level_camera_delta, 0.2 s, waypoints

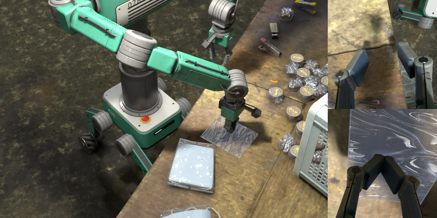R 192 1453 1204, 0 100 0, -59 0 -80, 0. L 165 1354 1455, 0 100 0, -87 0 50, 40. Base. Camera 1464, -2 74 67, 100 3 0

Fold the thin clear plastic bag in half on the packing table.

R488502525500498500500 L500500500 B500500500
